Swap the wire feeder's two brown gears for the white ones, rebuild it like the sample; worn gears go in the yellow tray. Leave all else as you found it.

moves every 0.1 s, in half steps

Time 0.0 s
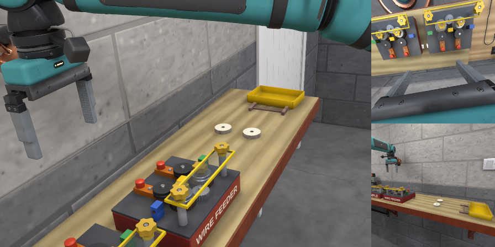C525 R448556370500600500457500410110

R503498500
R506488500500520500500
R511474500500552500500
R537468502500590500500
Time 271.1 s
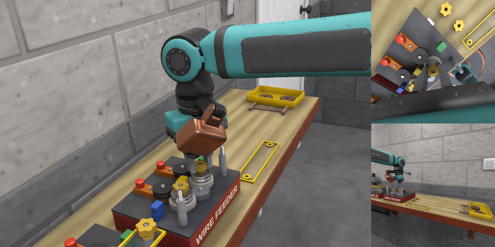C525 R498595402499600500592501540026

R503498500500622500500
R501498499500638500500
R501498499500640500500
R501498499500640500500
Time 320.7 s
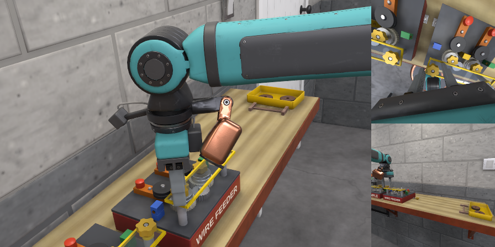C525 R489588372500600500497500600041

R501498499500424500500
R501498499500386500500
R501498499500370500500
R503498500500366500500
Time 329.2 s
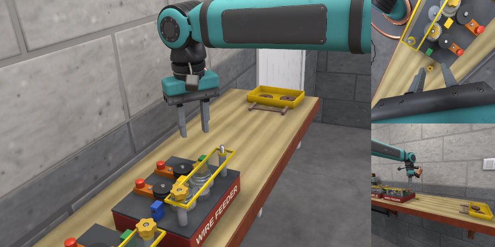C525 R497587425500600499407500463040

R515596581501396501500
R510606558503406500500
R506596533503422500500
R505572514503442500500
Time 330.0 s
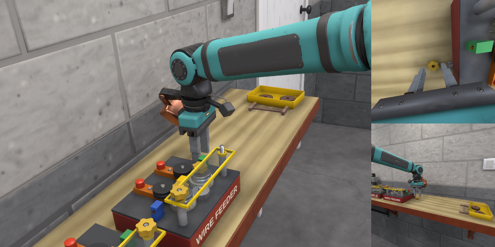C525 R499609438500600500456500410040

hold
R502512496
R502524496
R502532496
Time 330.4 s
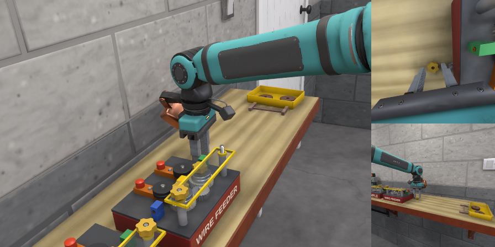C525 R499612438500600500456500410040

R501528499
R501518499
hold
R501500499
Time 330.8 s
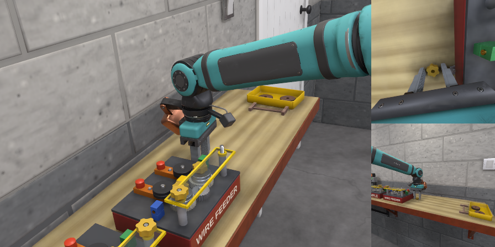C525 R499615438500600500456500410040

R501498499500498500460
hold
R501498499
hold
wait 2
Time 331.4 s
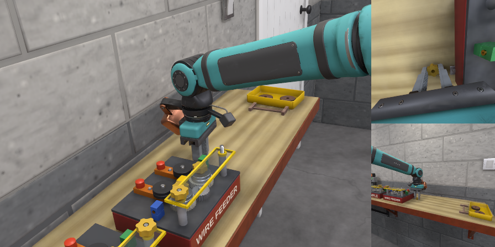C525 R499615438500600500457500410026

R501482499500484500500
R501466499500460500500
R502440496501426501500
R503424494501400501500
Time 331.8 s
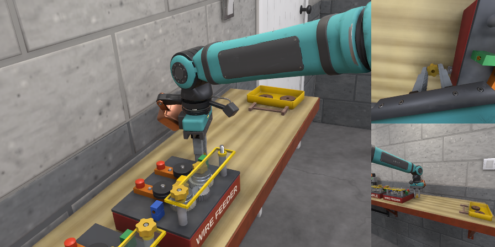C525 R499609438500600500483500401026

R505406487500382500500
R509398481500376500500
R513396467500374500500
R519400455500374500500
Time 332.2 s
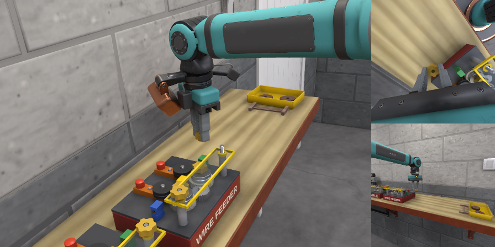C525 R500592434499600500554501416026

R524412440501374499500
R529426428500374497500
R533444415499374499500
R536462407499374499500
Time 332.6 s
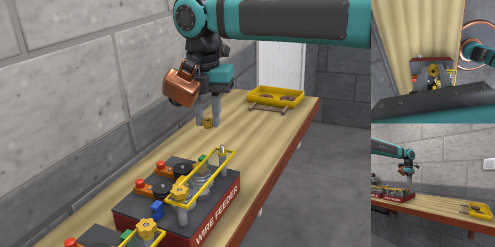C525 R504581423500600501594500467026

R535482411499374499500
R532498422500376500500
R521514446499386499500
R513524469499402499500
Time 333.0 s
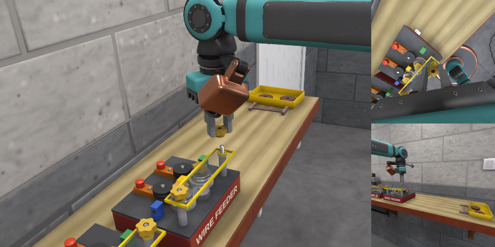C525 R510580409500600500588500547026

R505520487499436499500
R503510497500468500500
hold
R501498499
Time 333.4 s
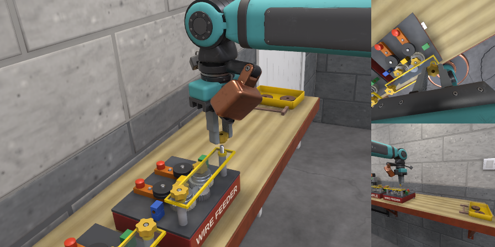C525 R510582408500600500577500564026

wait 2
R501504499
R503510500
R503516500
R504516499
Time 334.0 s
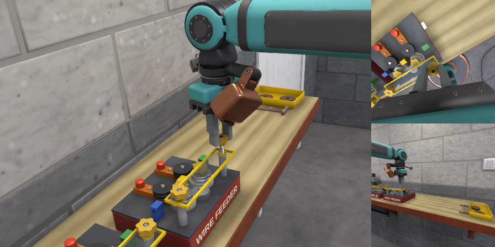C525 R510584408500600500577500564026

R503510497
hold
hold
hold
R501506499
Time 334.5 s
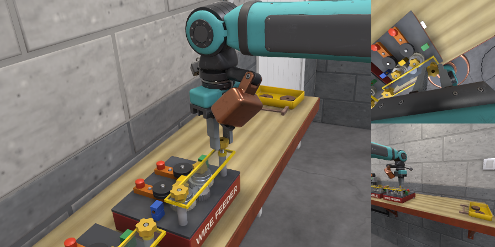C525 R510585408500600500577500564026

R501512499
R501514499
R503508500500506500500
R501504499499544501500
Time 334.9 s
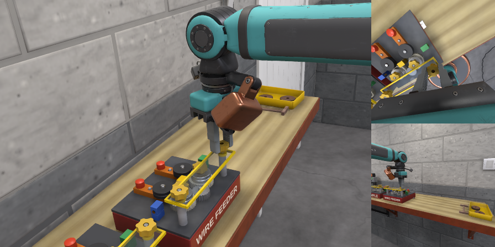C525 R510587408500600500578500562026

R501502499500588500500
R501502499500622500500
R501502499499634501500
R501502499499638501500
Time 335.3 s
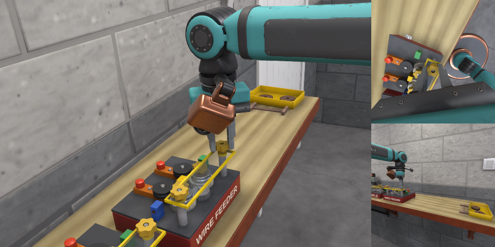C525 R510587408500600500600500498026

R501502499500638500500
R501502499501638501500
R501502499501636501500
R501502499501636501500
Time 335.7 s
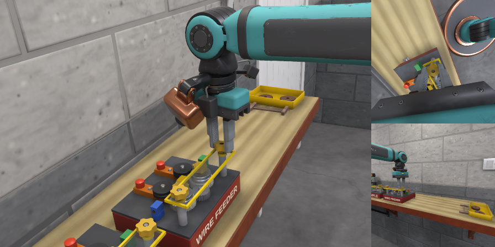C525 R510587408500600500567500426026

R501502499501636501500
R501502499501638501500
R501502499501638501500
R501502499501638501500
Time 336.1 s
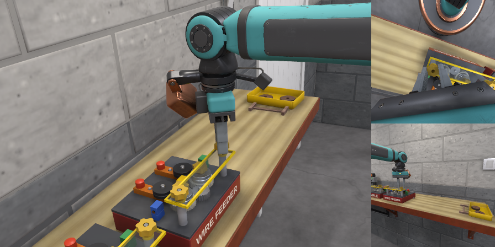C525 R510588408500600500492500400026

R501502499501638501500
R501502499501638501500
R501502499501636501500
R501502499501636501500
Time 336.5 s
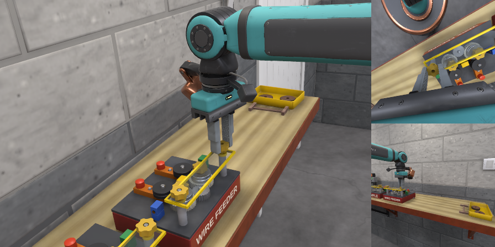C525 R510588408500600500429500430026

R501502499501636501500
R501502499500638500500
R501502499500638500500
R501502499500638500500
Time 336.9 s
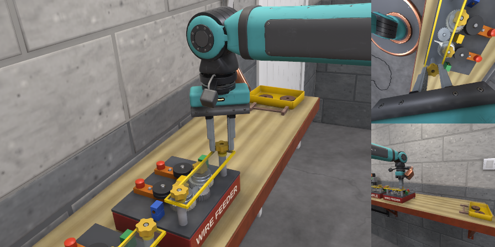C525 R510588408500600500401500514026

R501502499500636500500
R501502499500636500500
R501502499500636500500
R501502499500638500500
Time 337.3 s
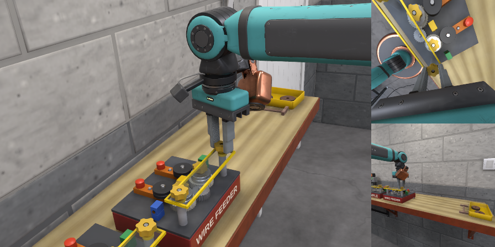C525 R510588408500600500442500581026

R501502499500638500500
R501502499500638500500
R501502499500636500500
R501502499500616500500
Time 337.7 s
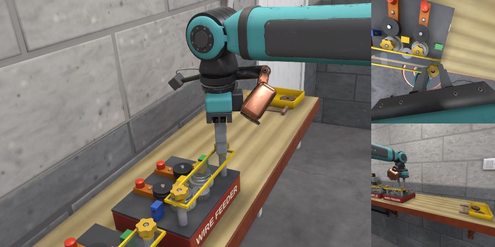C525 R510588408500600500519500598026

R501502499500574500500
hold
hold
hold
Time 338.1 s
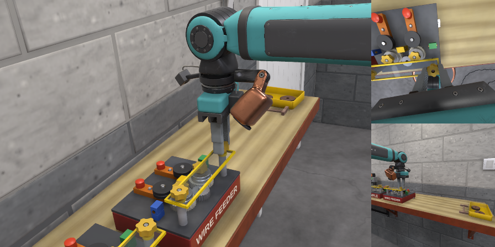C525 R510588408500600500541500591026

R501502499500500500514
hold
hold
hold
R501498499500496500500
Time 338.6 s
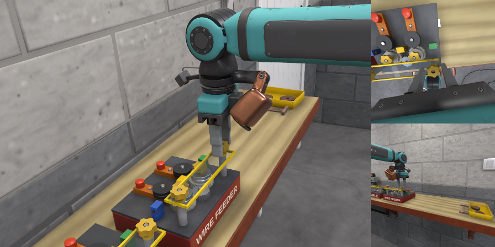C525 R510588408500600500541500591040

R501498499500460500500
R501498499500414500500
R503498500500378500500
R503498500500364500500
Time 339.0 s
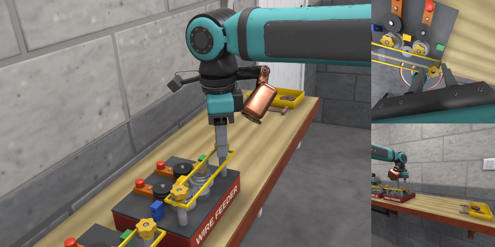C525 R510588408500600500492500600040

R503498500500360500500
R501498499500360500500
R501498499500360500500
R501498499500362500500
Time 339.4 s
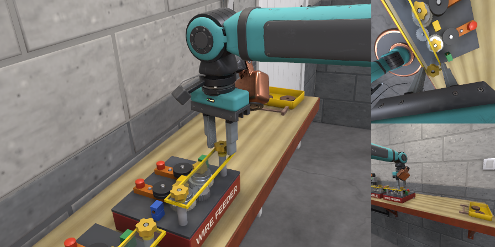C525 R510588408500600500420500560040

R501498499500362500500
R501496499501362501500
R501496499501360501500
R504496499501360501500
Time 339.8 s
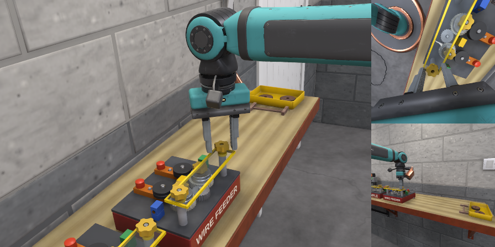C525 R510588408500600500402500482040

R504498499500362500500
R503498500500362500500
R501498499500362500500
R501498499500360500500
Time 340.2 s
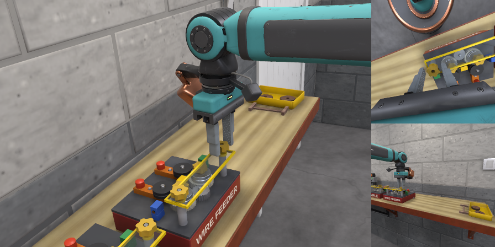C525 R510588408500600500447500415040

R501498499500360500500
R501498499500362500500
R501498499500362500500
R501498499500362500500
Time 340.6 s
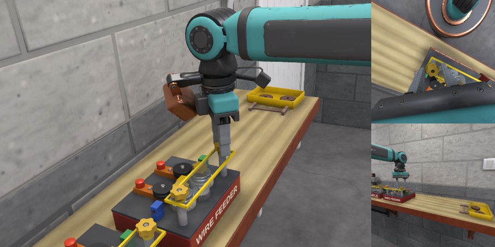C525 R510588408500600500528500404040

R503498500500360500500
R503498500500360500500
R503498500500362500500
R501496499500362500500
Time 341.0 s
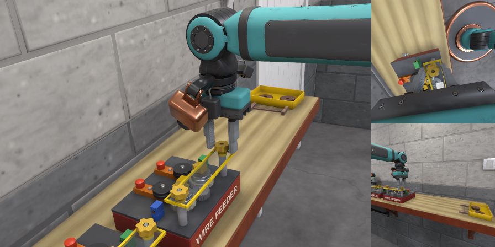C525 R510588408500600501590500456040

R501496499500362500500
R501498499500366500500
R501498499500402500500
hold
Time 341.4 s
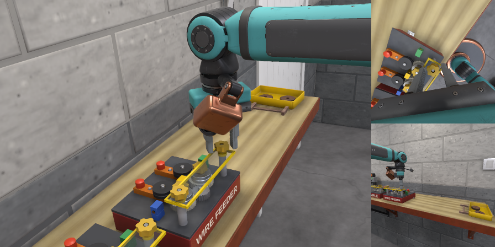C525 R510588408499600500598500522040

R501498499499484499500
R503498500499498499460
hold
hold
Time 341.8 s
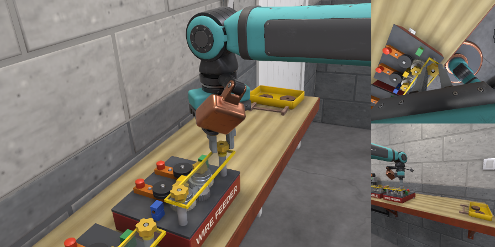C525 R510588408500600500596500529026

hold
R501498499500506500500
R501498499500542500500
R501498499500586500500
R501498499500622500500
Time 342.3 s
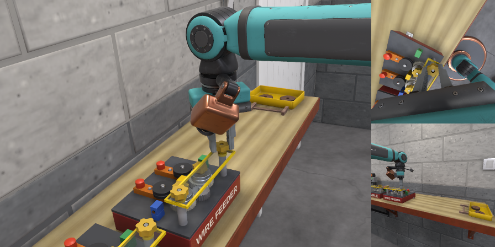C525 R510588408500600500600500508026

R501498499500636500500
R501498499500638500500
R501498499500640500500
R503498500500640500500
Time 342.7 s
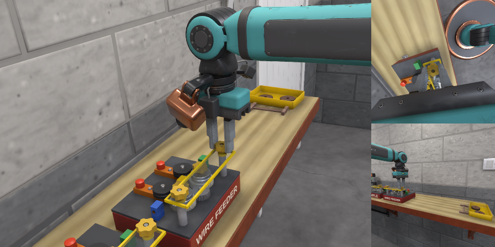C525 R510588408500600500574500433026

R503498500500640500500
R501498499500638500500
R501498499500638500500
R501498499500638500500
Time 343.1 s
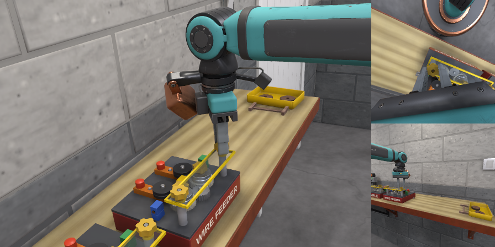C525 R510588408500600500500500400026

R501498499500640500500
R501498499500640500500
R501498499500640500500
R503498497500638500500
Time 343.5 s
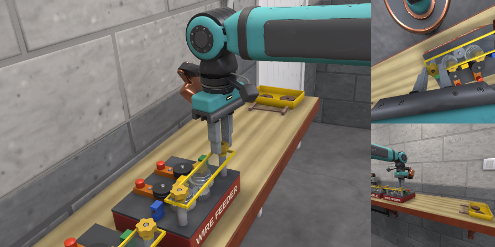C525 R510588408500600500426500433026

R503498497500638500500
R501498499500638500500
R501498499500640500500
R501498499500640500500
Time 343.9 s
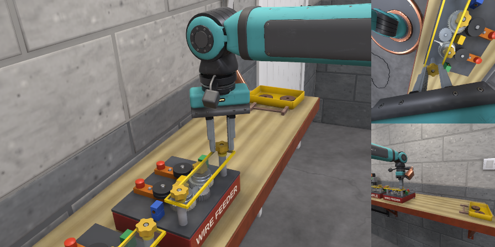C525 R510588408500600500401500510026

R501498499500638500500
R501498499500638500500
R501498499500638500500
R501498499500640500500
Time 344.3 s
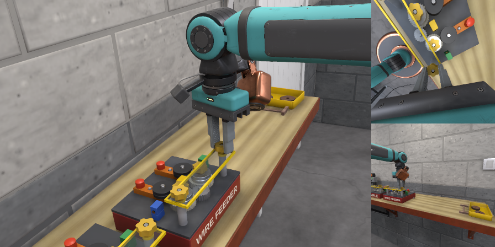C525 R510588408500600500440500580026

R501498499500640500500
R501498499500640500500
R501498499500634500500
R501498499500596500500
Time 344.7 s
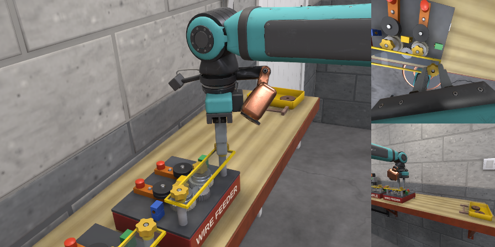C525 R510588408500600500520500598026

R501498499500552500500
hold
hold
hold
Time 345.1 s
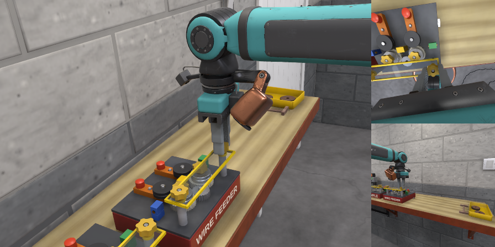C525 R510588408500600500541500591026

R501498499500500500514
hold
hold
hold
R501498499501494501500
